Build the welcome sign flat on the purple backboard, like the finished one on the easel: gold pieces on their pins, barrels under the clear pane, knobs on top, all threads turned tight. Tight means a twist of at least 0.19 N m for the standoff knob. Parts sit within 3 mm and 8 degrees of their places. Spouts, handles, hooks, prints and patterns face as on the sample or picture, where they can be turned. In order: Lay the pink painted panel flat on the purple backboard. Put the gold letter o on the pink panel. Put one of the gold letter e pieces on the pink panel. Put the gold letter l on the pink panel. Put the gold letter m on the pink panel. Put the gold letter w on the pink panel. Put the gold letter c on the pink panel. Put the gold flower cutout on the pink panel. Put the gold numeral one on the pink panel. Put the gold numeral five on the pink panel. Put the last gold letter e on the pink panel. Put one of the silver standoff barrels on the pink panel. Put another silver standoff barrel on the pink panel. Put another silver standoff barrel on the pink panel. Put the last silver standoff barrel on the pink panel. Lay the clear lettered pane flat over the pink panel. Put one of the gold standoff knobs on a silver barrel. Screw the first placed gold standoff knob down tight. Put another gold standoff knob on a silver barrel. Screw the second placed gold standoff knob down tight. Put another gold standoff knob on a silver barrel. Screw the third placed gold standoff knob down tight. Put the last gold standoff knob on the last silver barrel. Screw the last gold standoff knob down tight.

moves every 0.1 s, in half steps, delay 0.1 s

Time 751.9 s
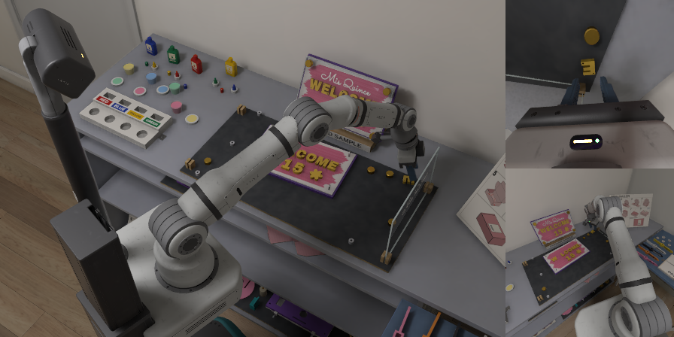C548 R608858564528596494525499597039e523760522

R499518499
R499528499
R500532500
R500526500
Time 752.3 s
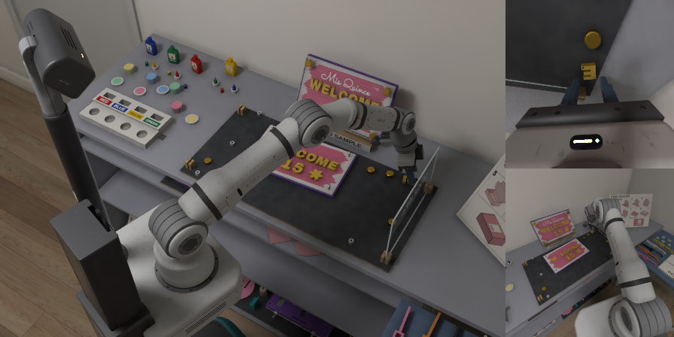C548 R608862564528596493525499597039e523762523

R500514500500500500477
R499506499
R499504499
hold
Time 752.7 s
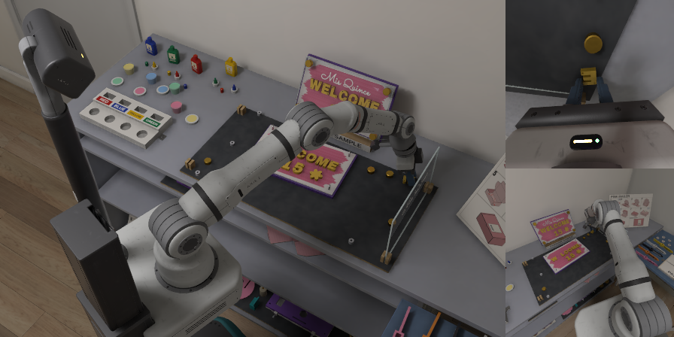C548 R608865564528596493525499597027e524764523

R500502500
hold
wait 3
R499488499
R493474496
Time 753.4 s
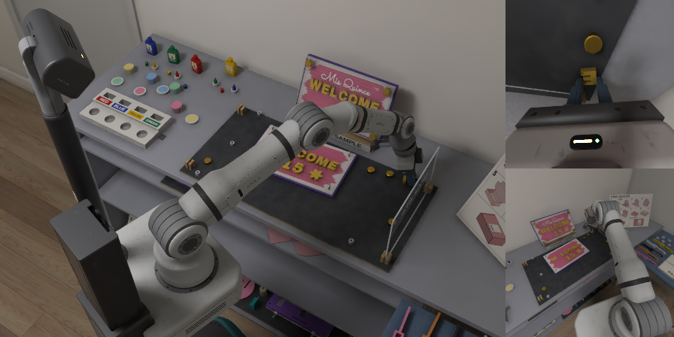C548 R608865564528596493525499597025e524764523

R469464485
R444464474
R423478463
R413496456
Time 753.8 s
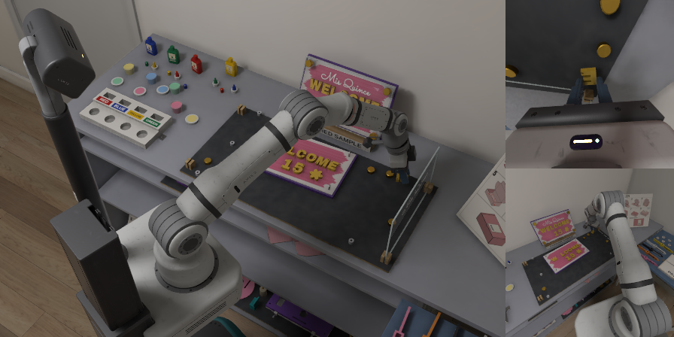C548 R600858559529596494525499597025e520753521

R426516463
R447528474
R473532487
R490526496500500500511
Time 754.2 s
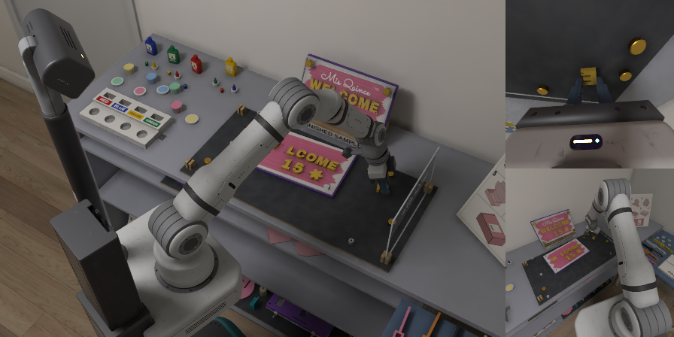C548 R585862552529596494525499597025e514741519

R499514499
hold
hold
R500500500
hold
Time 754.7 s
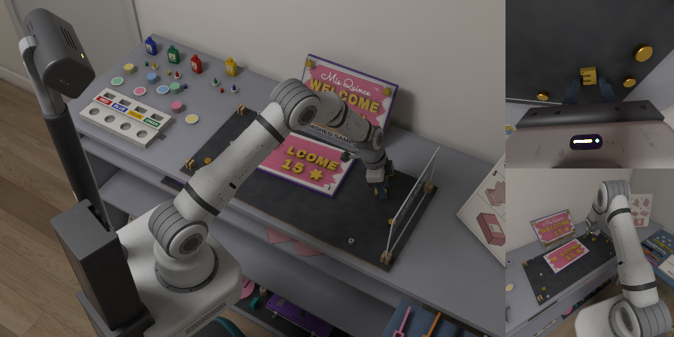C548 R585865552529596493525499597036e515743520

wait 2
R500494500500494503500
R500488500500484503500
R499486501500464506500
R496488504500444511511
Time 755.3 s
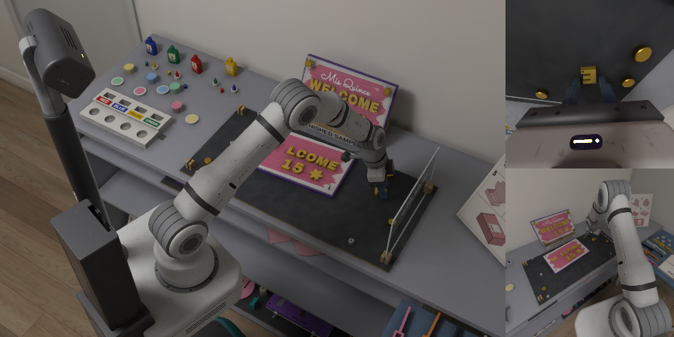C548 R585864552528596494521499598036e515742519

R496490504498430516500
R494490503498422516500
R493490501496414515500
R493492501491408514500
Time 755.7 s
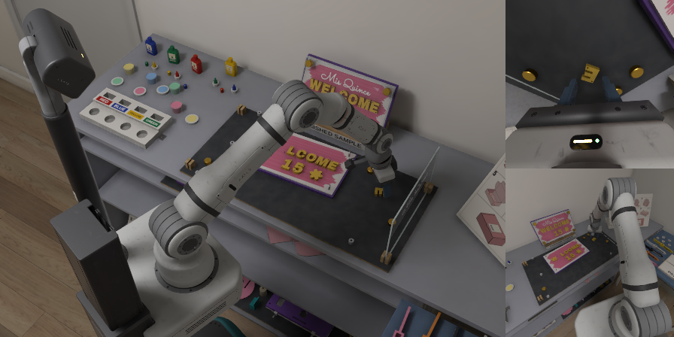C548 R584862553520598504478500598047e516740515

R493498501488406514500
R493502498487406513500
R494510497487418510500
R497518497489436505500
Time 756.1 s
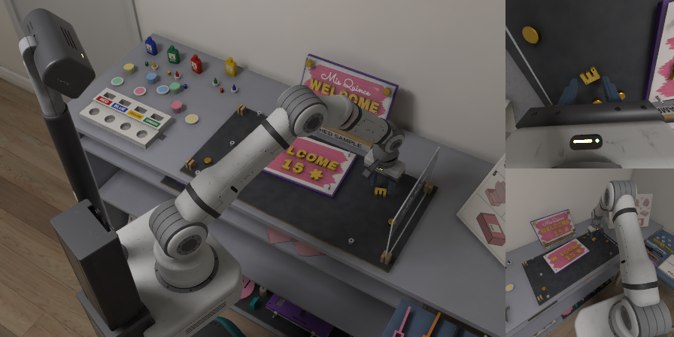C548 R583861553505600506421500562047e519744514

R499522499493460501500
R500520500497484500477
R499516499
R500508500
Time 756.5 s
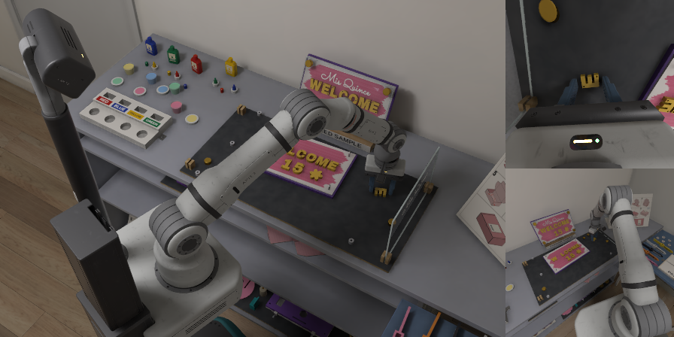C548 R582865553500600500403500525047e521748516

R500502500
hold
hold
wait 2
R499488499
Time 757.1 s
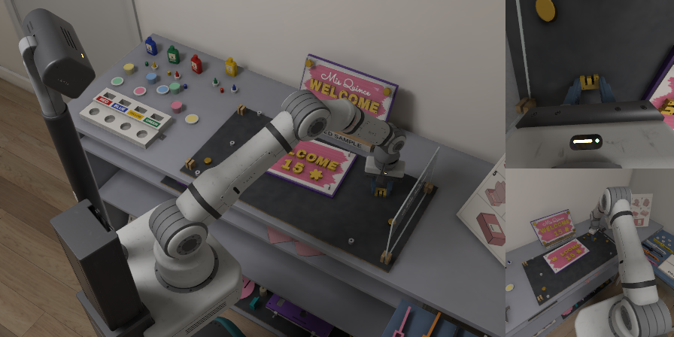C548 R582866553500600500403500525033e521749517

R496472501500498500500
R479458512500492500500
R459452526500484500500
R434458541500468500500
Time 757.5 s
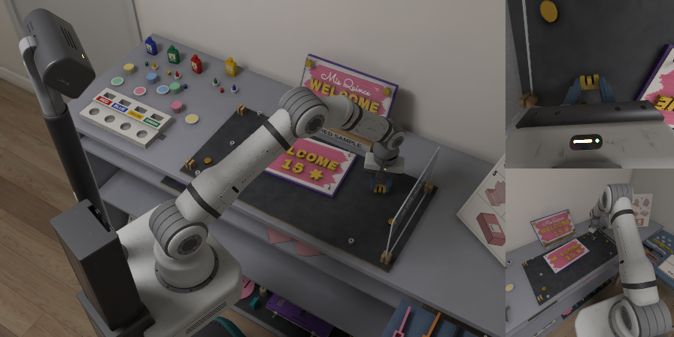C548 R580861554500600501403500523033e519745516

R414470555500456500500
R401482562500450500500
R399488565499448501500
R400492563499448501500
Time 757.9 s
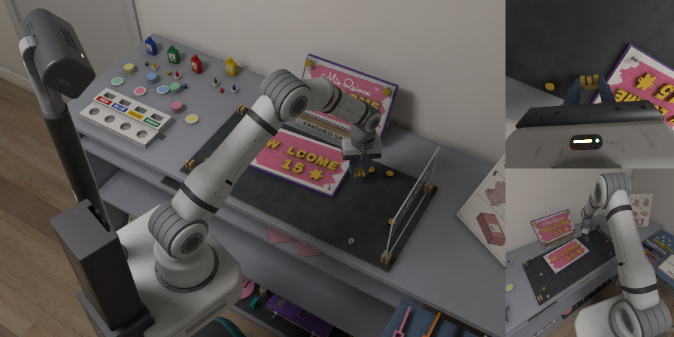C548 R563854565501600500400501493033e508735522

R399494562501448501500
R397496563501448501500
R399498565500448500500
R400502563500448500500
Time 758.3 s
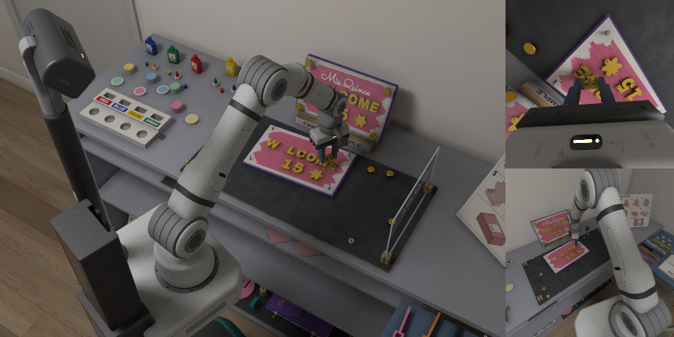C548 R541853579500600500411500454033e496731529

R403506561501448501500
R411508555501452501500
R424510548500458500500
R441516537500466500500
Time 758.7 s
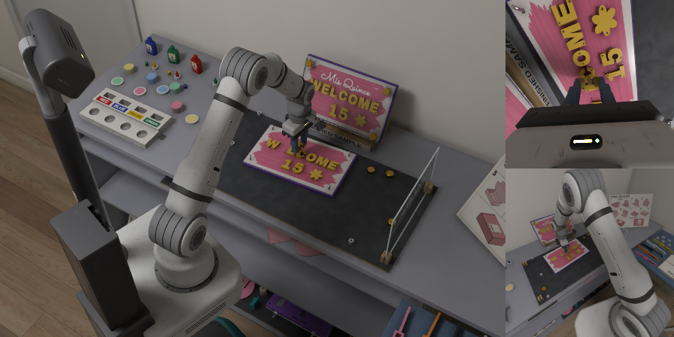C548 R520854593500600500435500424033e485730537

R457522525501476501500
R477522514501488501500
R491518506
R499510501
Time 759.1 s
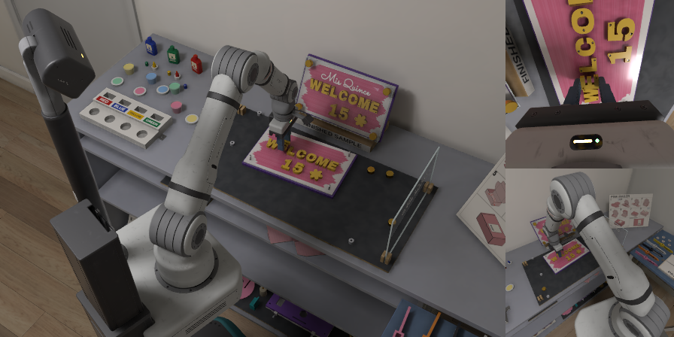C548 R510858598500600500450500413033e481733542

R500504500
R500500500
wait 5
R500502500
R500504500
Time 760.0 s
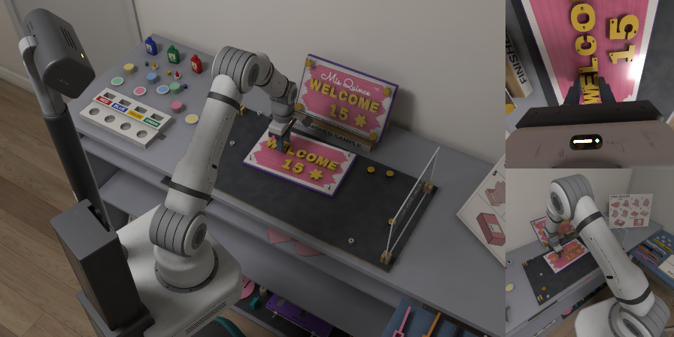C548 R510860599500600501451501413033e481734543

R500506500
R499506499
R499506499
R500504500
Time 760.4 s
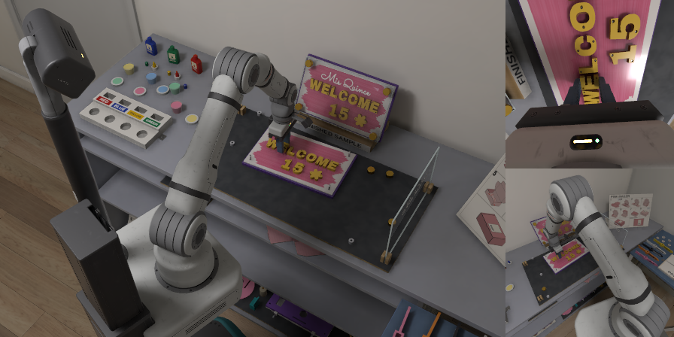C548 R510861599500600501450501413033e481735543

R500504500
R500504500
R500504500
R500502500500500500510
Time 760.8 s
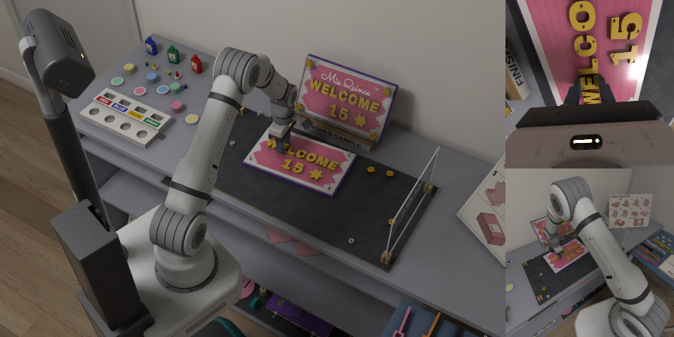C548 R510862599500600501450501413033e481735543

R500500500500500500509
hold
hold
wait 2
R500488500
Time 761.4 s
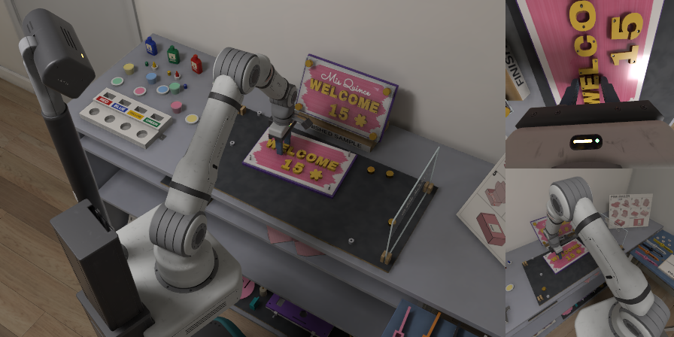C548 R510862599500600501451501413042e481736544

R497474503500500500486
R490460521500502500500
R481456544
R469464569500502500500
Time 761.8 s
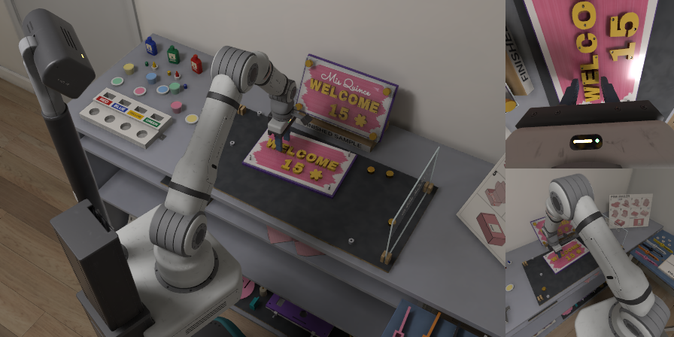C548 R509857601500600501450501413041e480733543

R460476591500504500500
R456488604500506500500
R453496607500504500500
R453502604500504500500
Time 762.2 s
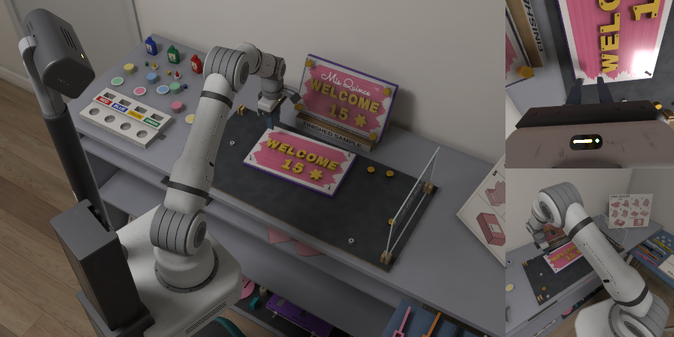C548 R501852620500600500448500415028e474739550

R456508598500504500500
R466518580501504501500
R475526558
R487526532
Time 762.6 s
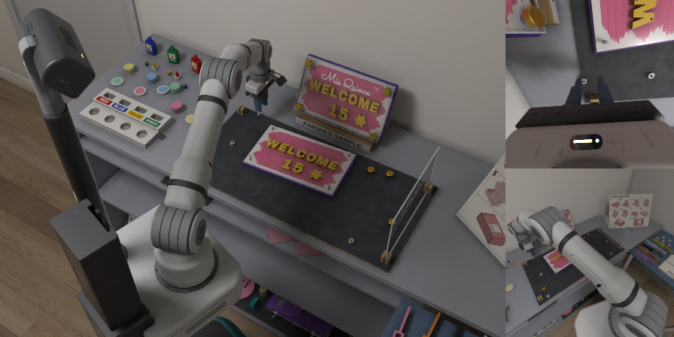C548 R492853641500600500445499416028e469756560

R496522513
R499512501
R500504500
hold
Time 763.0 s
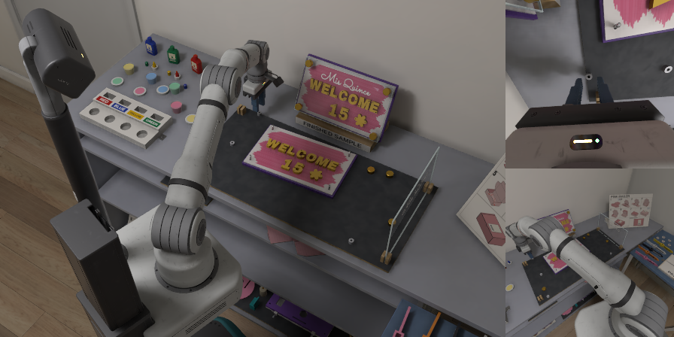C548 R490858645499600500445500417028e469762563

hold
hold
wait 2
R500508500
R501518501
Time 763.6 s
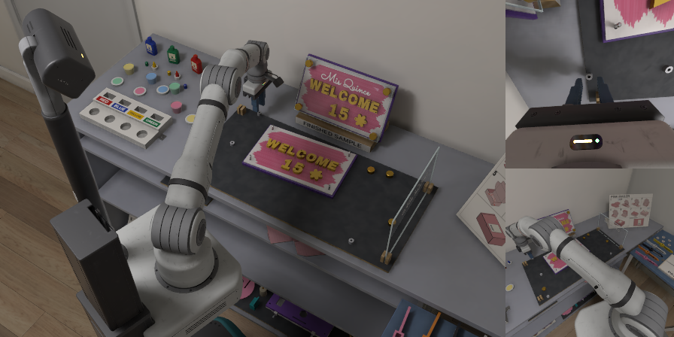C548 R490858645499600500445500416028e469762563

R500530503
R500534500
R499526499
R500512500500502500480
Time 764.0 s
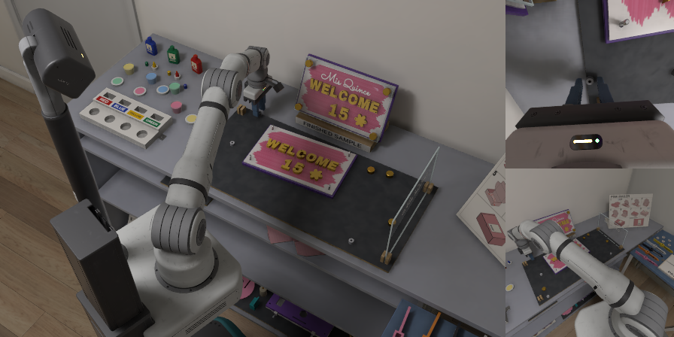C548 R491865645499600500445500416028e469766564

R500506500
R500504500
R500502500
hold
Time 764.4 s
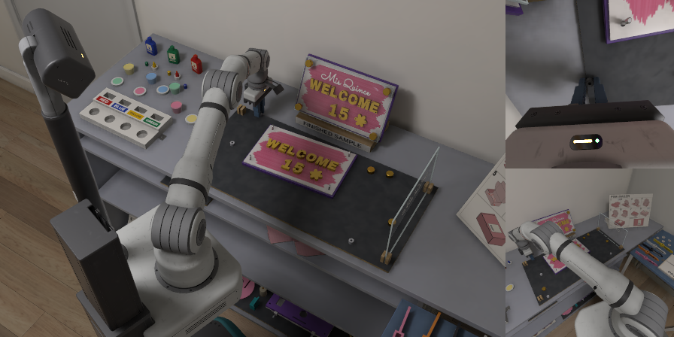C548 R491866645499600500444500417014e469768565

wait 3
R500488500
R500472497
R503450492
R509434480500504500500
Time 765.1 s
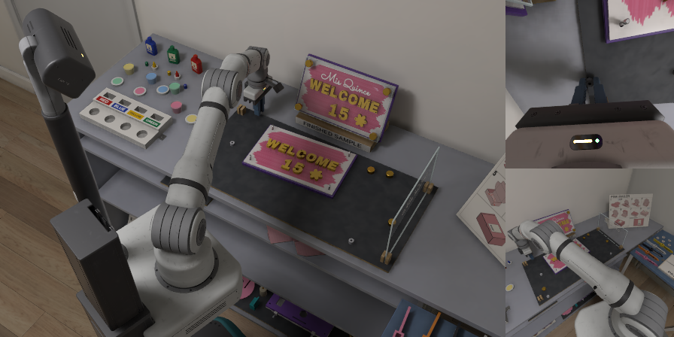C548 R491863645499600501444500417013e469766564

R520436458500514500500
R532450435499522499500
R539474423499526499500
R538496424500526500500
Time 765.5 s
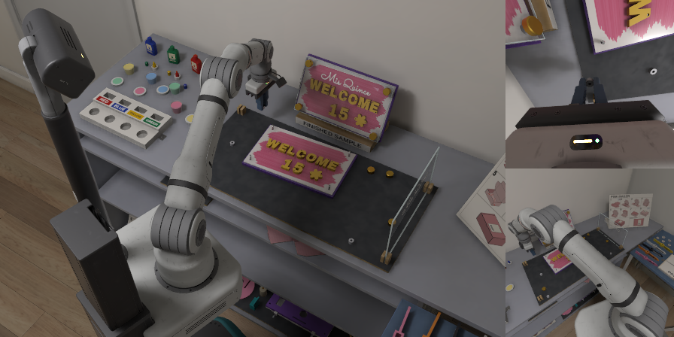C548 R495851636500600501437500423013e471750557

R531516440499520501500
R520528461499514501500
R510530482
R503520494
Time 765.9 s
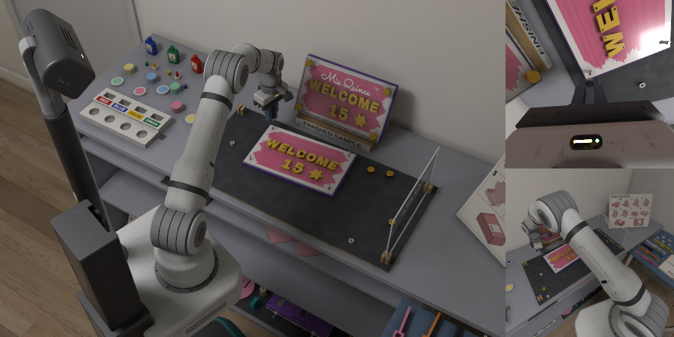C548 R501853623499600500425500433013e475743552

R500510500
hold
hold
hold
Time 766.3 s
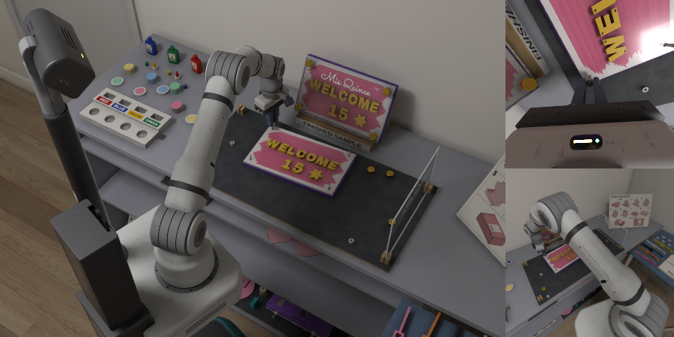C548 R502856623499600500425500434013e475744552

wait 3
R499500499
R499502499
R500504500
R500506500
R500508500
R499508499
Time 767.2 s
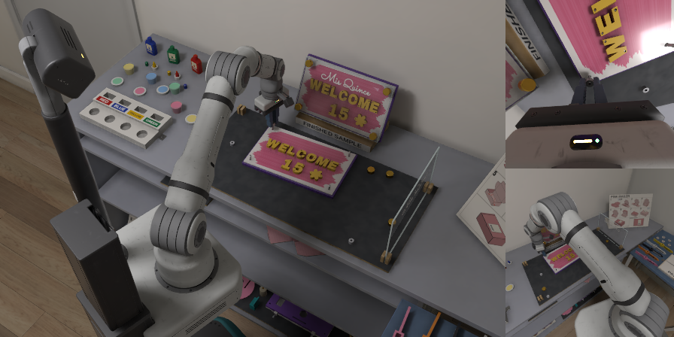C548 R502857623499600500425500434013e475745553

R500508500
R500510500
R500510500
R500510500
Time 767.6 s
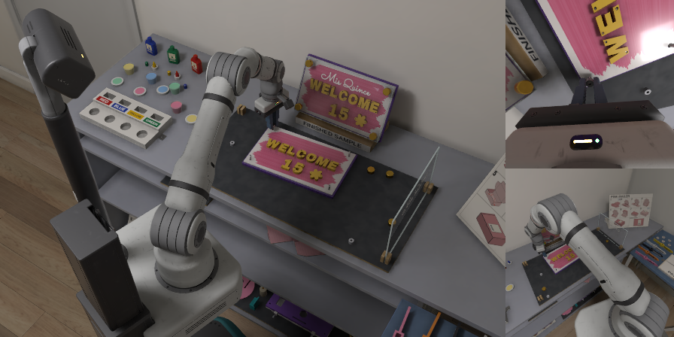C548 R502859623499600500425500434013e475746553

R500510500
R500510500
R499508499
R500504497
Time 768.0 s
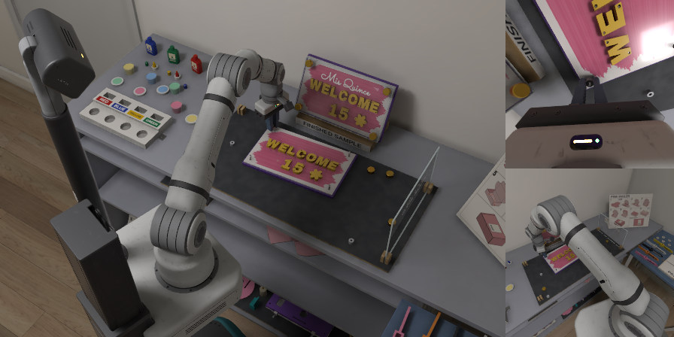C548 R502862623499600500425500434013e476747554

R500502500500500500510
hold
R500500500
hold
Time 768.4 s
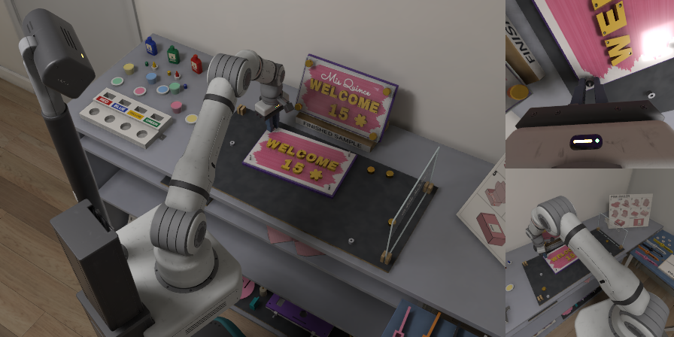C548 R502862623499600500425500434020e476748554

hold
hold
R499486499
R494472497500502500504
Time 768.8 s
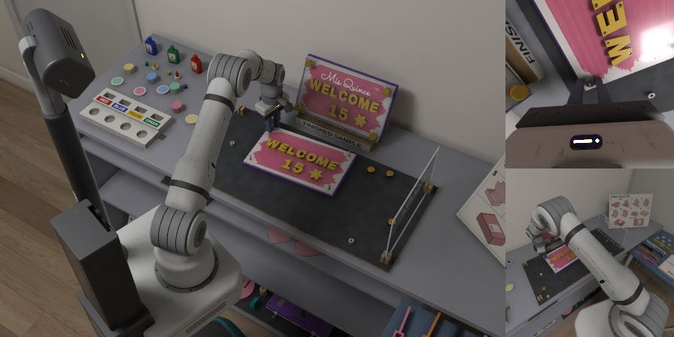C548 R502862622499600500425500434023e476748554

R479460493501504499500
R461454485500508500500
R430460473500514500500
R406476463500520500500
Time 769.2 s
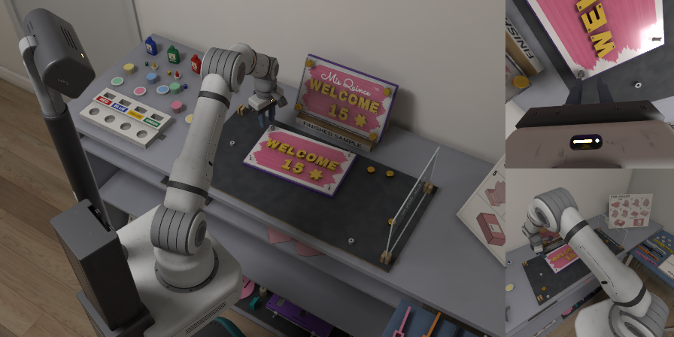C548 R495853620500600501422500438027e472740551

R396490459500524500500
R400502460499524501500
R418518468499518501500
R440528478500514500500
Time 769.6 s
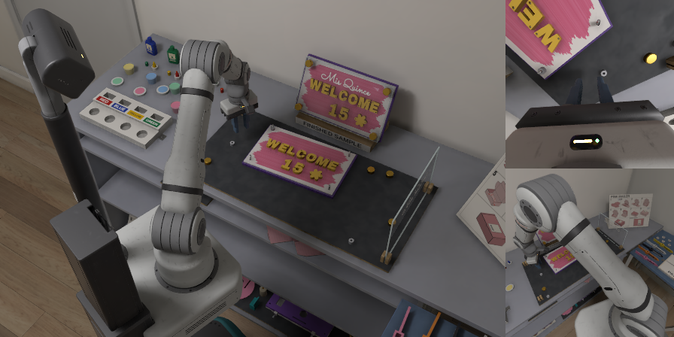C548 R476852612500600501413500450027e461730547

R469528488
R490522496
R499514499499500501500
hold
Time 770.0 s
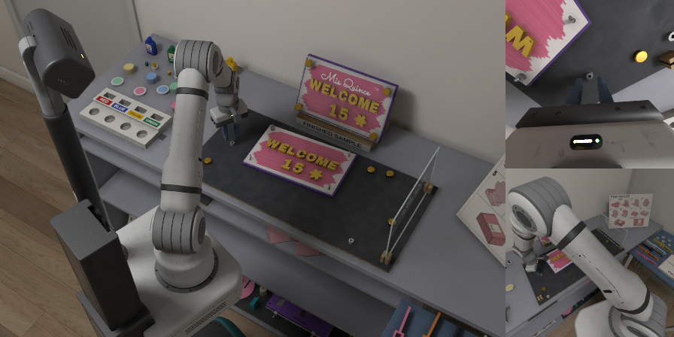C548 R468858609500600501410500456027e457731548

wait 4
R500500500
hold
hold
R500508500
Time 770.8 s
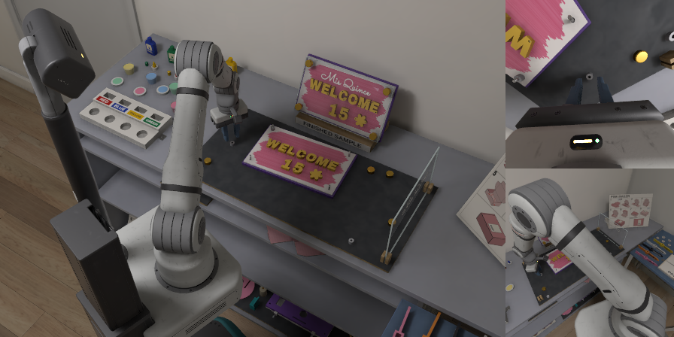C548 R468858609500600500410500456027e457731548

R500520500
R500530500
R500532500
R500524500
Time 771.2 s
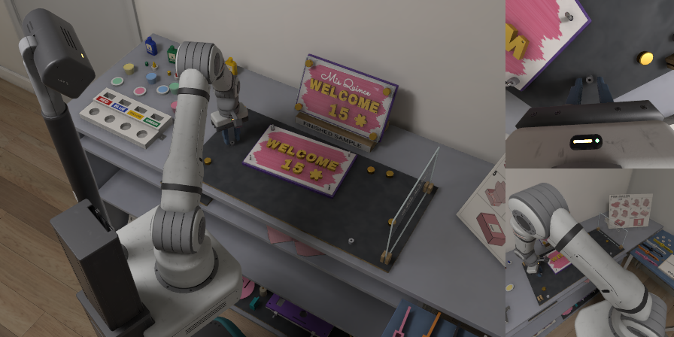C548 R468863609500600500410500456027e458734550

R500514500500500500480
R500506500
R500504500
hold
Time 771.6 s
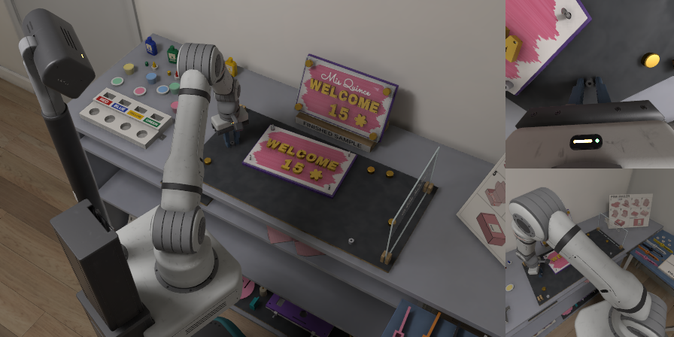C548 R468866609500600500410500456017e458736552

hold
hold
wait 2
R500488500
R500472497
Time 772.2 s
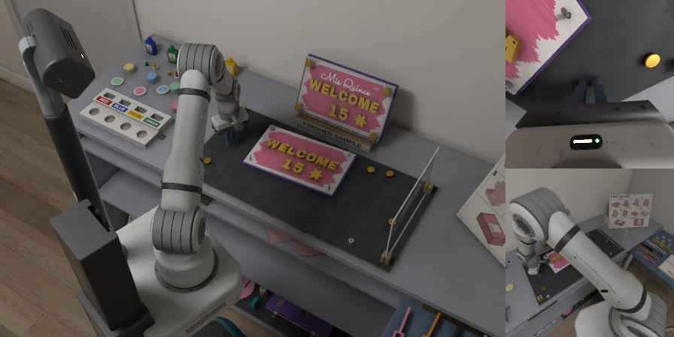C548 R468866609500600500410500456013e458736552

R504450493
R513434485
R529438461
R545452440
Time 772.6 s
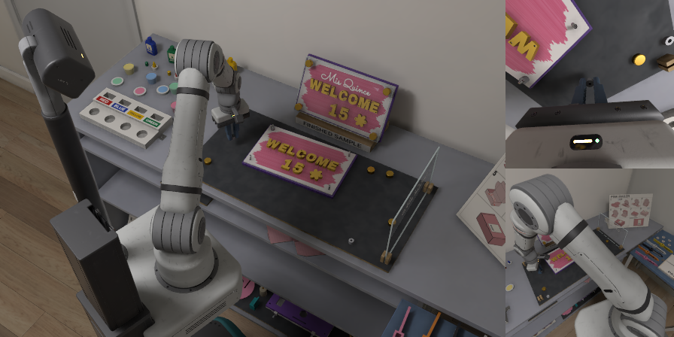C548 R470855607500600500410500456013e458729547

R552474430
R552496430
R540518447
R527530465
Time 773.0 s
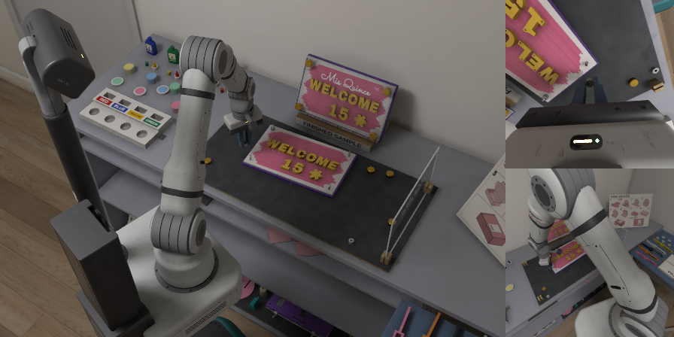C548 R480851592499600500410500456013e463721537

R513528482
R504520493
R500510500
hold
